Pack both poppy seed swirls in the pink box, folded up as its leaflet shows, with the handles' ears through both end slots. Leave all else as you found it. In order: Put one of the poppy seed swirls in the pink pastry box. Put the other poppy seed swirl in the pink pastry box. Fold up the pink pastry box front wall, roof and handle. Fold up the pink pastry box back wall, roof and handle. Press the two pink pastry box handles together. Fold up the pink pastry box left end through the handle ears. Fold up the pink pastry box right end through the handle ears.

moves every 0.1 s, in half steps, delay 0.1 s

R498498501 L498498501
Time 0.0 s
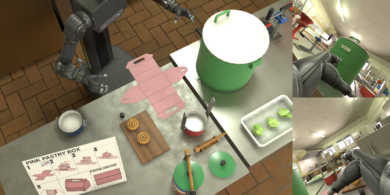C564 R442854456598515510514465408081t513490603i518589604m503590605r489590602l476588586e365912513 L548868567497499400404529503080t513510603i518411604m503411605r489410602l476412586e488907666

R498496501 L498496501
R498486501e500488500 L498486501e500488500
R498474501e501474502 L498474501e500474500
R498458501e501458502 L498458501e500458500
R498444501e500448497 L498444501e502448499
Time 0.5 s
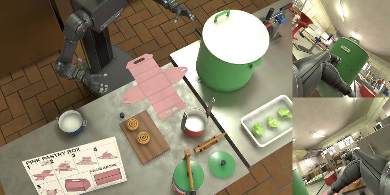C564 R442851456598515510514465408081t513490603i518589604m503590605r489590602l476588586e366909512 L548866566497499400404529503080t513510603i518411604m503411605r489410602l476412586e488904666

R498432501e500440490 L500432503e506444498
R498432501e499440493 L500432503e504444499
R500436503e499442496 L498436501e502444499
R500440503e500442500 L498440501e500444500
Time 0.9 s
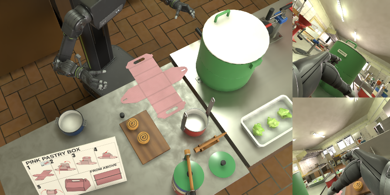C564 R442841455598515510515465408081t513490603i518589604m503590605r489590602l476588586e365900511 L548856567497499400404529503080t513510603i518411604m503411605r489410602l476412586e489895666

R500442503e498444501 L498442501e500442500
R498442501e500444500 L498442501e500442500
R497442502e500444500 L498442501e500444500
R497442502e500444500 L498442501e500444500
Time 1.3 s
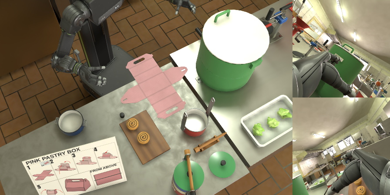C564 R442832456598515510514465408081t513490603i518589604m503590605r489590602l476588586e365890511 L548847566497499400404529503080t513510603i518411604m503411605r489410602l476412586e489886666

R498442501e500444500 L498444501e500444500
R498444501e500444503 L498444501e498444501
R498442501e500444500 L498442501e498442501
R498442501e500444500 L498442501e498442501
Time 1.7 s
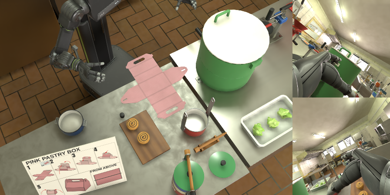C564 R442823456598515510514465408081t513490603i518589604m503590605r489590602l476588586e365881511 L548838566497499400404529503080t513510603i518411604m503411605r489410602l476412586e489877666

R498442501e500444500 L498442501e498444501
R498446501e501446504 L498446501e496444501
R498456501e500448513 L500456503e492444503
R498468501e499462511 L498468504e492456503
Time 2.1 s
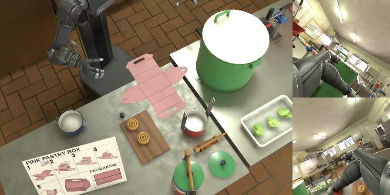C564 R442814455598515509514465408081t513490603i518589604m503590605r489590602l476588586e366873512 L548829566497499400404529503080t513510603i518411604m503411605r489410602l476412586e489868666

hold
hold
hold
hold
